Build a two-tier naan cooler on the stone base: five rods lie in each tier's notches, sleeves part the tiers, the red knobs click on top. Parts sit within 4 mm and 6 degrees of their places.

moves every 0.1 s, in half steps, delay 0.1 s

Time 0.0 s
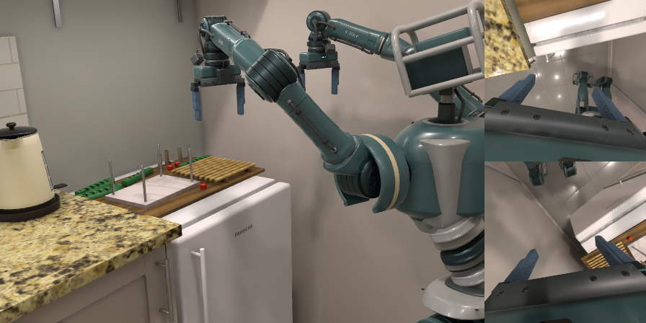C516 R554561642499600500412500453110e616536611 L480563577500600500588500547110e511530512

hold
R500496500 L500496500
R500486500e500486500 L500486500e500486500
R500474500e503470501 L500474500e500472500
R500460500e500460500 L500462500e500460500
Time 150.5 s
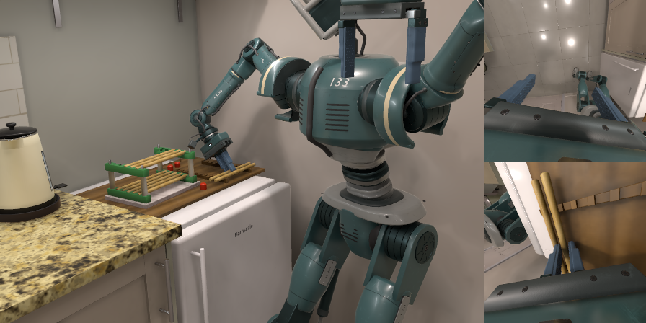C516 R484629676546581465435558549015e510531691 L545526436500600500444500583110e607493474

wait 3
R500500500500500500497
hold
hold
R500482500
R500460500501500502500
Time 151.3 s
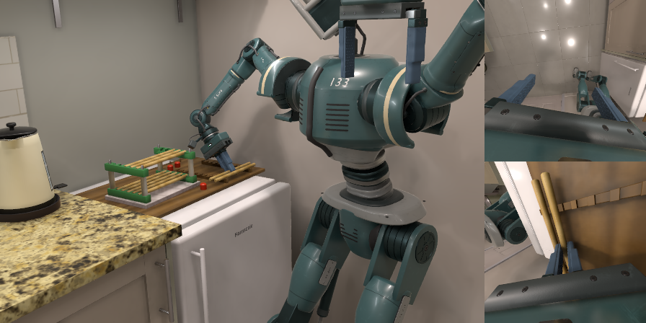C516 R484628676546581465435558549011e511530691 L545526436500600500444500583110e607493474

R500430500506500506500e552464498
R497406499510500511500
R482398491512500517500
R463404483512498519500
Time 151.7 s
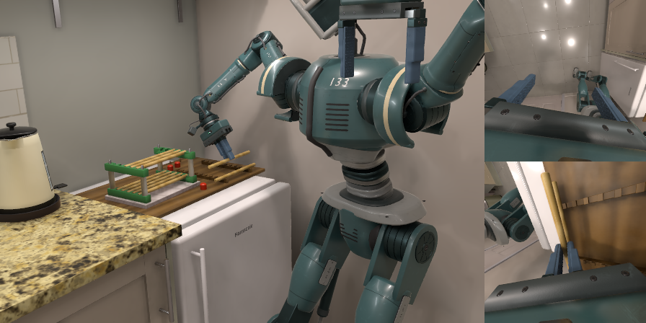C516 R483613676541586469432551552011e523521689 L545526436500600500444500583110e607493474

R440420471511498513500
R420438461
R407456454501498502500
R402470452
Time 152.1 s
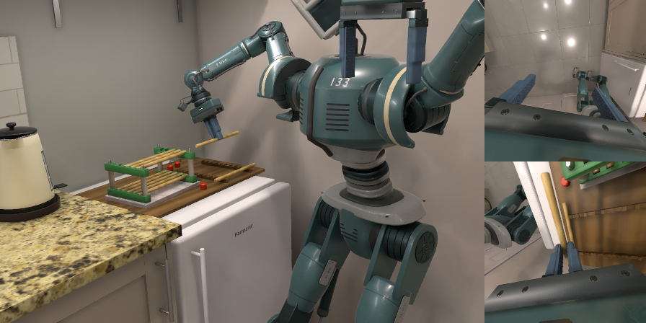C516 R469597669534591476427542554011e517518688 L545526436500600500444500583110e607493474

R402480450497498499500
R400488450496498495500
R398494451496498495500
R398500451497498497500
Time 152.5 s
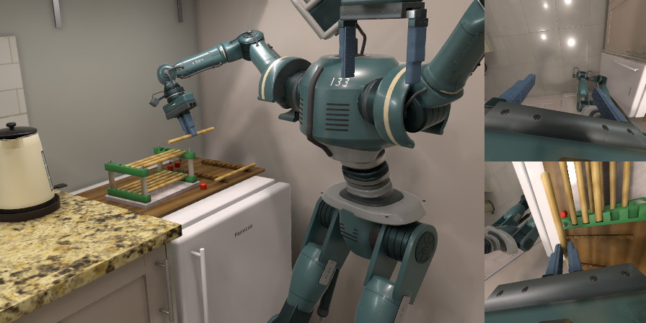C516 R448592659536590475427544552011e497529686 L545526436500600500444500583110e607493474

R400506450497498499500
R405512453497498499500
R425516463
R448518475
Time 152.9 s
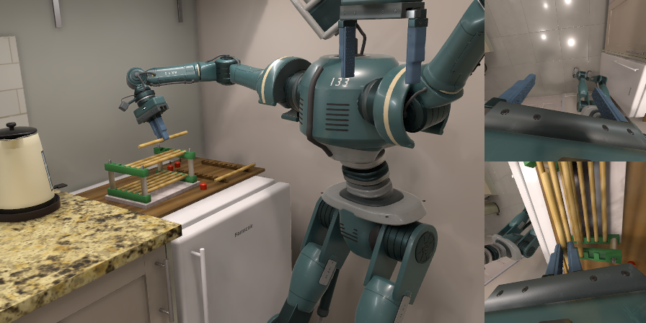C516 R428594649539588473427547550011e478552678 L545526436500600500444500583110e607493474

R460514479e461540464
R462514481e469514468
R470516485e473502475
R482524491
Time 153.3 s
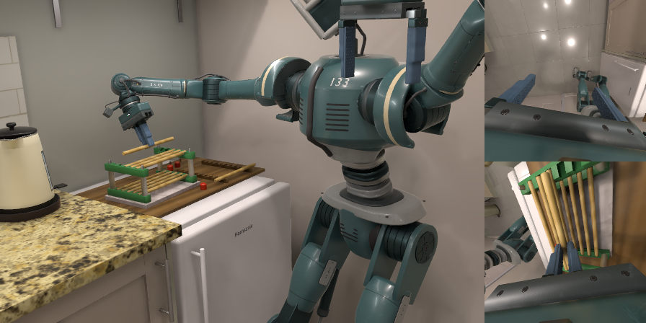C516 R419597644538588473427547550011e471558671 L545526436500600500444500583110e607493474

R492522496
hold
hold
hold
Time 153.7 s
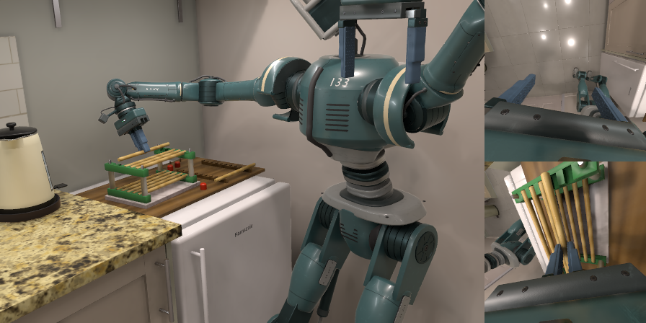C516 R418601644538589474427546550011e470559670 L545526436500600500444500583110e607493474

R501508502
R501518502
R502522499
R499518498
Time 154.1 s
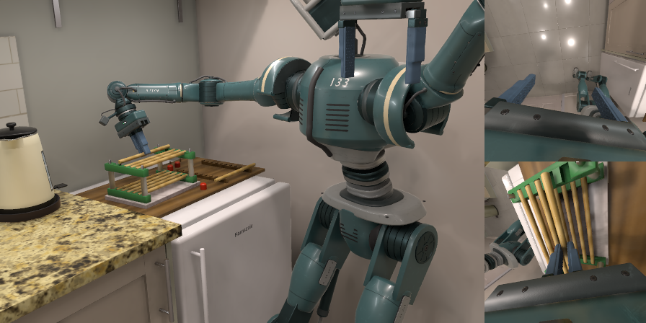C516 R418604644538589474427546550011e470559671 L545526436500600500444500583110e607493474

R500512500
R500508500500500500504
hold
hold
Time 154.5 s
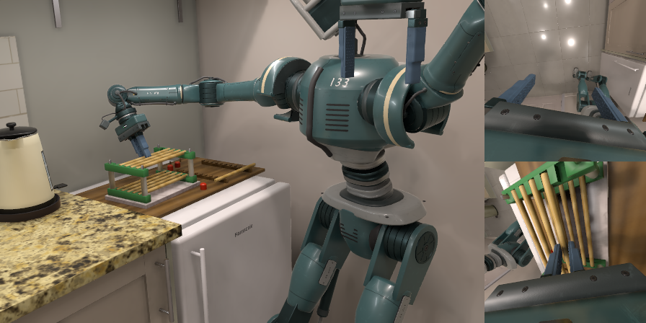C516 R418606644538589474427546550015e471559671 L545526436500600500444500583110e607493474

hold
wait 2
R495484504
R494466506503500503500
R500450506507500510500
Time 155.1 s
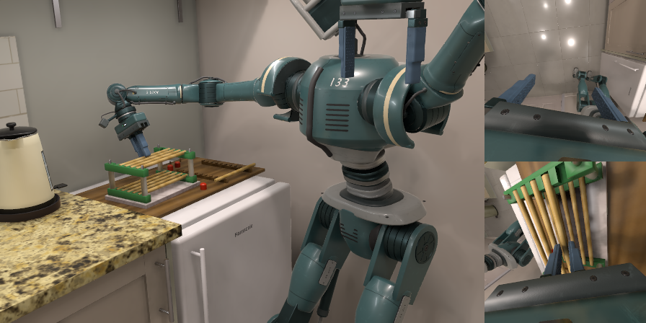C516 R417602644538589474427546551015e470559670 L545526436500600500444500583110e607493474

R513440508512500519500
R544448519512500517500
R574466529507502510500
R593488535
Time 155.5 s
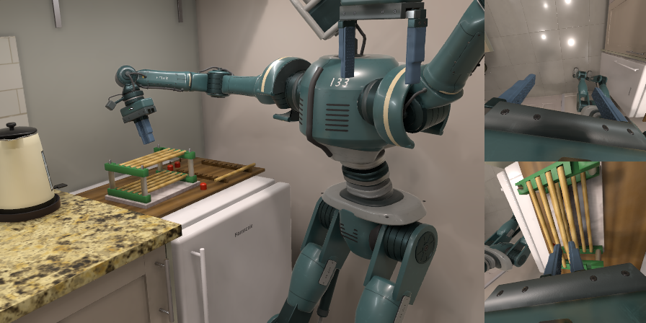C516 R428592649527595482423532554015e481549681 L545526436500600500444500583110e607493474

R600502535497502499500
R602514536496502495500
R601522539496502493500e590444526
R598528538494502494500e586462521
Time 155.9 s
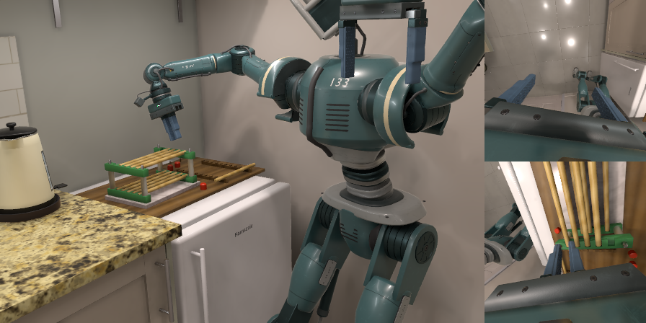C516 R449595656529593479424536555015e501533689 L545526436500600500444500583110e607493474

R598534536494502494500
R596542536495502491500
R591548536495502491500
R584556534496502493500
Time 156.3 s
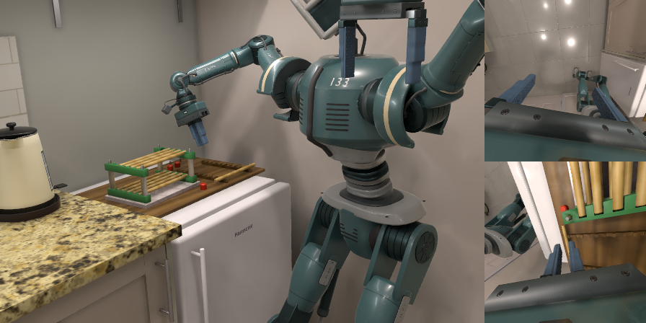C516 R467603663533591475427541554015e517527691 L545526436500600500444500583110e607493474

R577564530496502495500
R560574523
R543576516499500496500
R521560508e489520506
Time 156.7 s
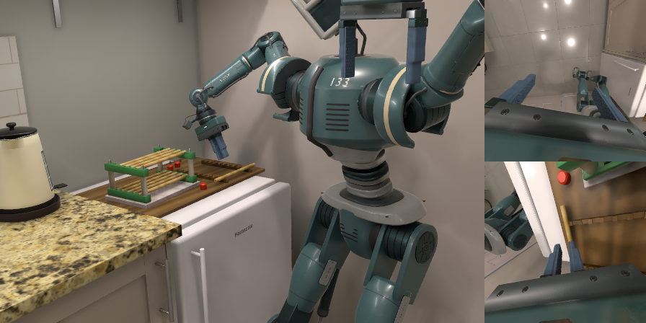C516 R481620668536589473429545554015e522526691 L545526436500600500444500583110e607493474

R506540504
R500520500
R500506500
hold
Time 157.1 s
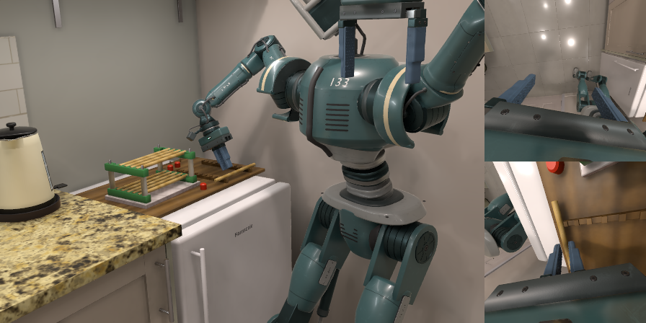C516 R481623668536589473429545554015e520529692 L545526436500600500444500583110e607493474

hold
R508506504
R516514510
R524520515
R527522519
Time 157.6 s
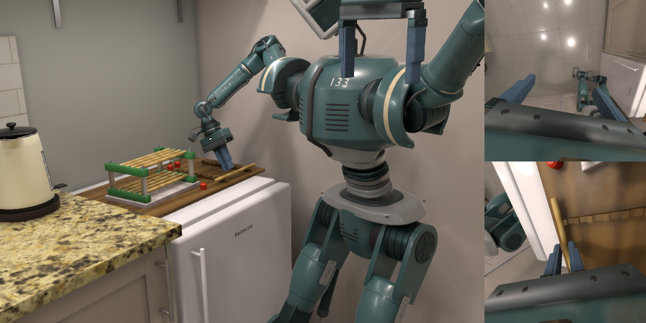C516 R484626670536589473429545554015e521529692 L545526436500600500444500583110e607493474

R524520515
R518514511
R510508505
R505504503
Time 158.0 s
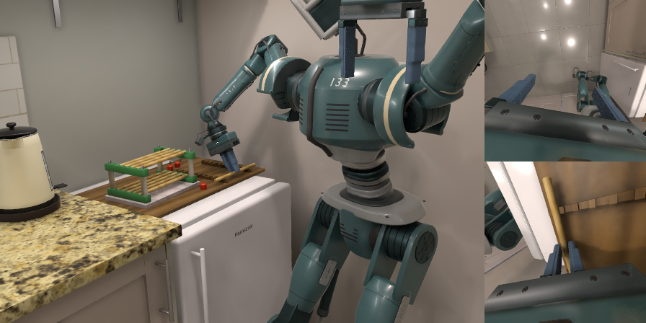C516 R488629673536589473429545554015e522528692 L545526436500600500444500583110e607493474

hold
hold
R500500500500500500494
hold
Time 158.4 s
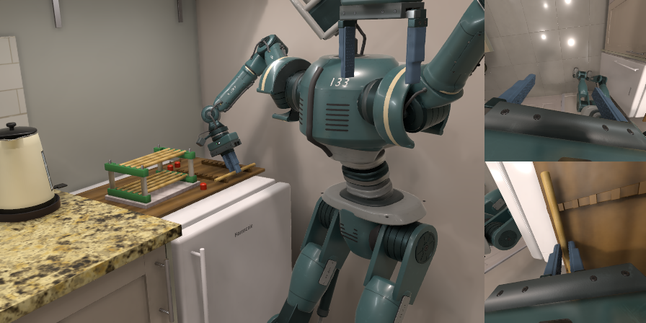C516 R488629673536589473429545554011e522528692 L545526436500600500444500583110e607493474

hold
hold
R500500500500500500497
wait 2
R500484500
R500464500
R497434499501500502500
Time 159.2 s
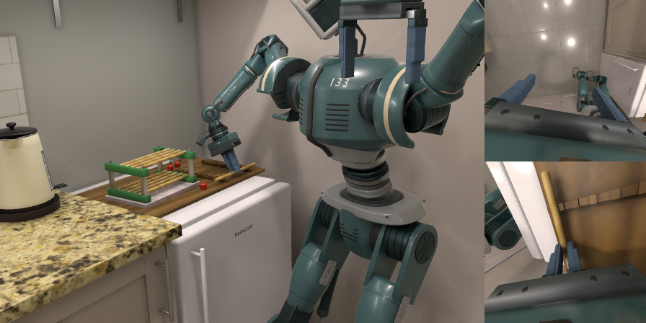C516 R488627673536589473429545554011e524527691 L545526436500600500444500583110e607493474

R493414498503500503500e547468489
R477406493504500507500
R457412484504500507500
R436426477506498506500
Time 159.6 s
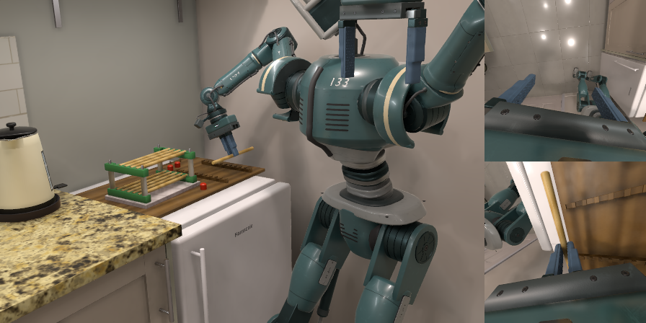C516 R485609672532591475427541555011e531520689 L545526436500600500444500583110e607493474

R419442471504498505500
R408456469501498504500
R405466467
R403476466
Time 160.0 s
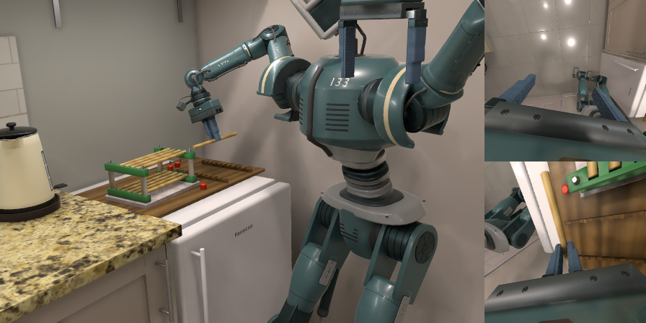C516 R465597665530593478425537555011e518522689 L545526436500600500444500583110e607493474

R403482466499498498500
R403488466496498495500
R401492467496498495500
R401496467496498495500
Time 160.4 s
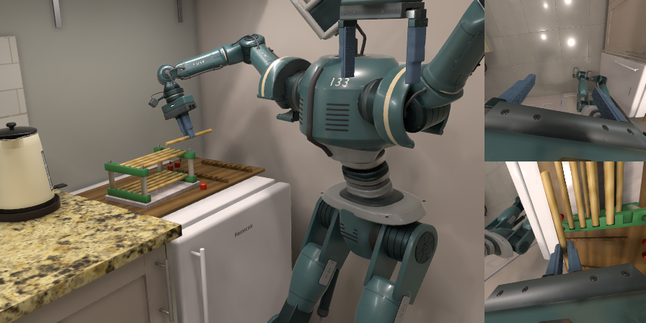C516 R447594659532592477425540554011e498531687 L545526436500600500444500583110e607493474

R405500465496498495500
R428504473496500495500
R450504482
R463502489500498500500
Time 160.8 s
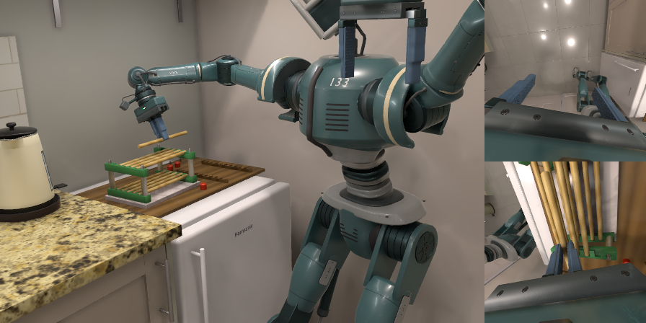C516 R429594652536590475427544552011e482548681 L545526436500600500444500583110e607493474

R465504488499498498500
R462506487e460534469
R455512483497500499500e456516462
R447516479e451504451 Le502500499
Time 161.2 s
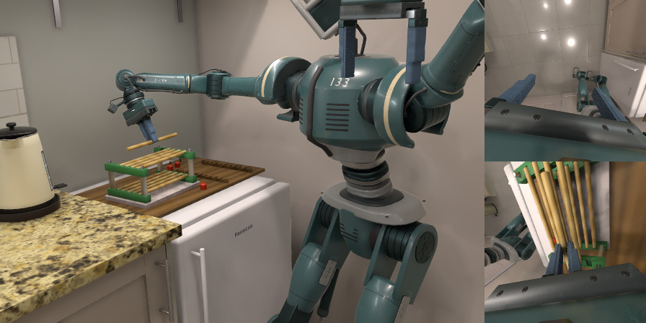C516 R421595650538589474427545551011e473555673 L545526436500600500444500583110e607492473

R450520482500498500500e451502451
R469524489e471502469
R489524497500500500500
hold
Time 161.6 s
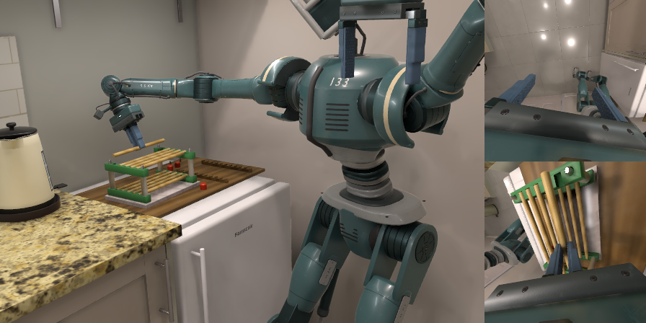C516 R413600647539589474427546550011e466556666 L545526436500600500444500583110e607493473

hold
hold
R500510500
R500518500
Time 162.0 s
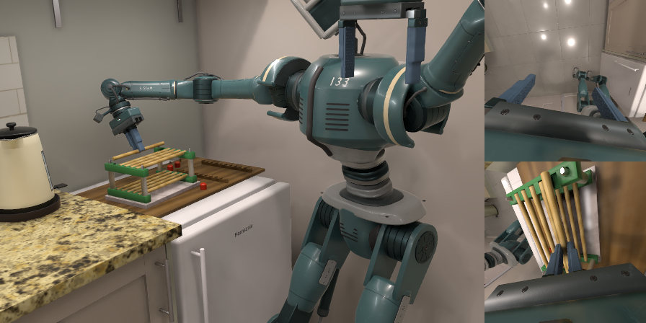C516 R413601647538589474427546550011e466556666 L545526436500600500444500583110e607493473

R500522500
R500518500
R500514500
R500508500500500500504
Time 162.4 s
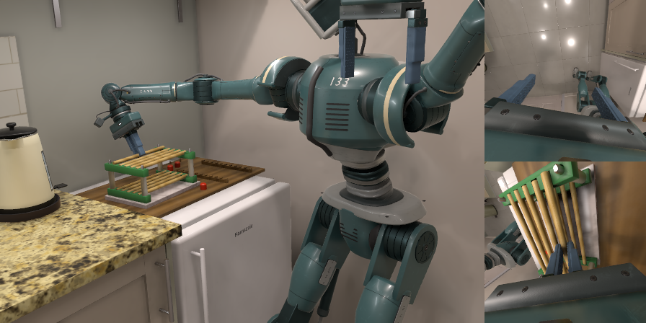C516 R413605647538589474427546550011e467557666 L545526436500600500444500583110e607493473

hold
hold
hold
hold
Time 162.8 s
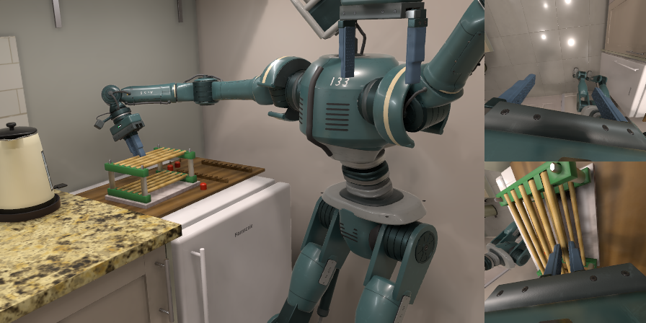C516 R413606647538589474427546550015e466557666 L545526436500600500444500583110e607493473

R497484503
R491468505501500504500
R485456500503504510500
R479456494505508515516
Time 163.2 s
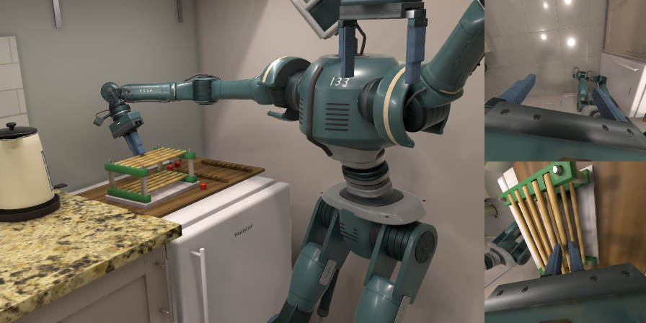C516 R412601648537589474426545551015e466556666 L545526436500600500444500583110e607493473

R464472486502516520500
R449492479497524524500
R440504477493526525500
R438510476493528525500
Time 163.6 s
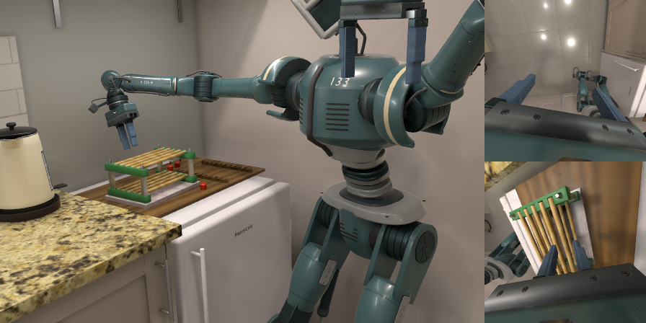C516 R402597644516594470429532562031e467555667 L545526436500600500444500583110e607493473

R436512477493528525500
R436514477493528525500
R434516479495528525500
R434518479497530524500
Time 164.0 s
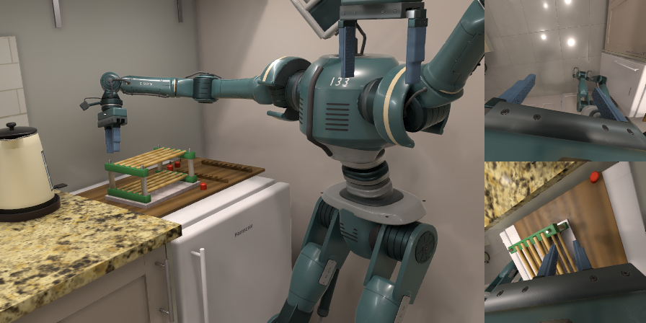C516 R388600639492593465438523575031e466556666 L545526436500600500444500583110e607493473

R434518479497530524500
R434518479499530523500
R435520481501528523500
R435522481504528524500
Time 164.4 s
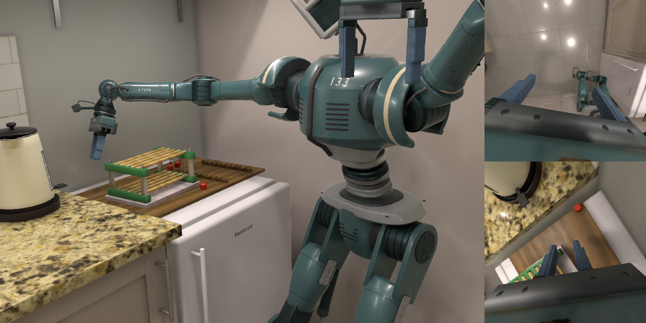C516 R374604635470590469452514587031e464558663 L545526436500600500444500583110e607493473

R436524483504530524500
R436524483505530523500
R436528485507530521500
R441536485509530520500
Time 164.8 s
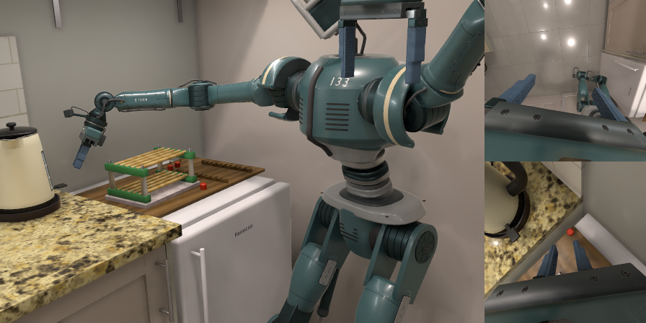C516 R362608632452585479468505595031e461562658 L545526436500600500444500583110e607493473

R456548489507522515500
R473558494505512509500
R487552500501506504500
R498538501
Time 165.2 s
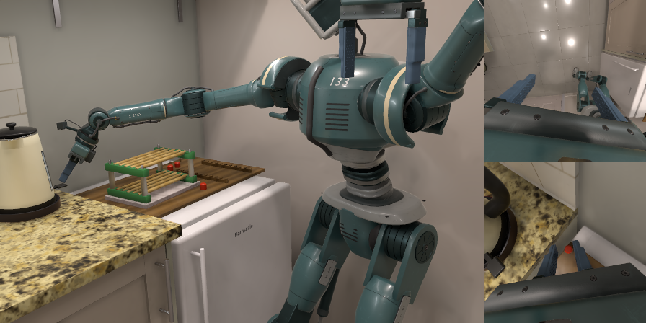C516 R354619629442581489481499598031e458566651 L545526436500600500444500583110e607493473

R501520502
hold
hold
hold
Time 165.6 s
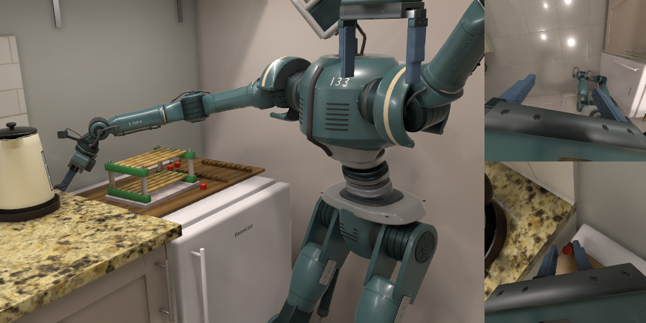C516 R353622630442581489481499598031e458567650 L545526436500600500444500583110e607493473

R500512500
R500526500
R500534500
R500532500
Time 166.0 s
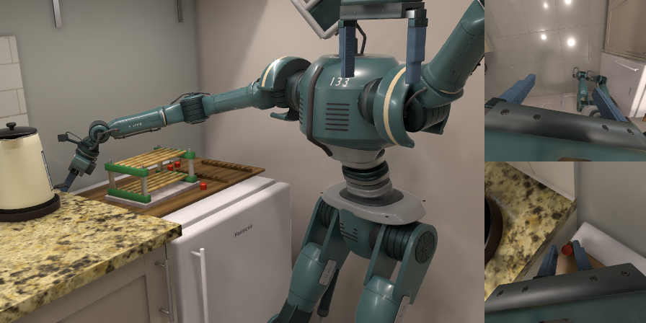C516 R353627630442581489481499598031e458569649 L545526436500600500444500583110e607493473

R500522500
R500510500
R500504500
hold
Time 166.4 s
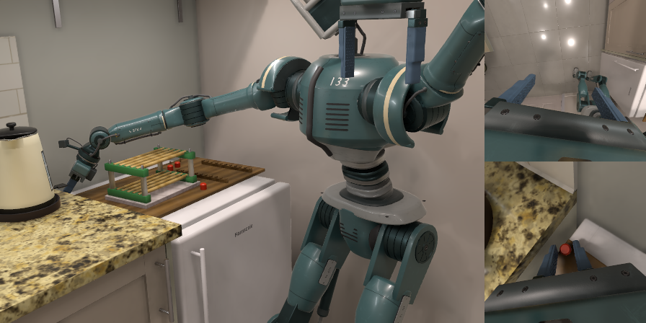C516 R353630630442581489481499598031e458570648 L545526436500600500444500583110e607493473

hold
R500500500502500499479
hold
R500498500500500500500
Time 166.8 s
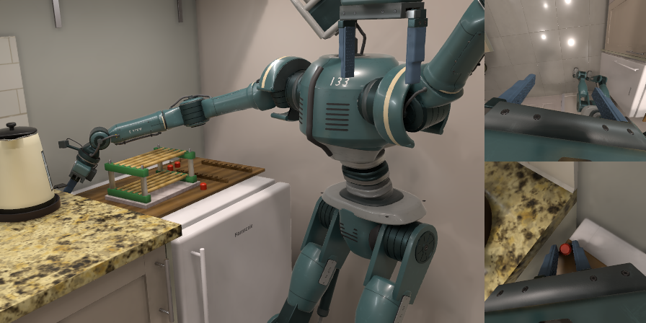C516 R353630630442581490481499598021e458570648 L545526436500600500444500583110e607493473

hold
hold
hold
R500482500
R500460500
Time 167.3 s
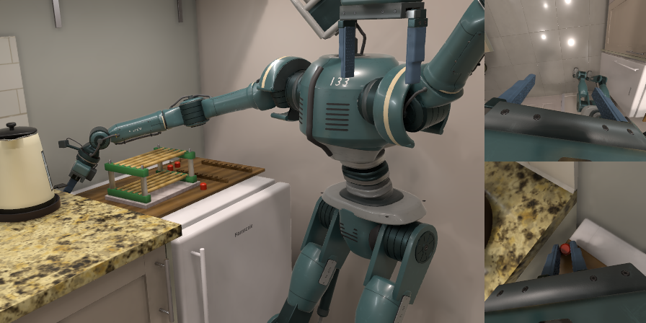C516 R353629630442581490481499598020e458570648 L545526436500600500444500583110e607493473

R500428500
R504408499
R525408498e515454548
R550420499e530458566
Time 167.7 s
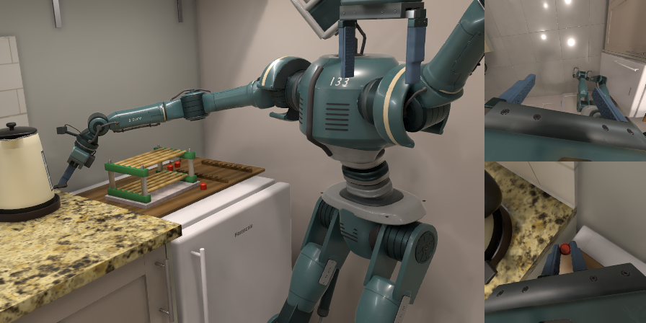C516 R354614629442581490481499598020e459562655 L545526436500600500444500583110e607493473

R573432500
R589440496
R599448495
R601456495
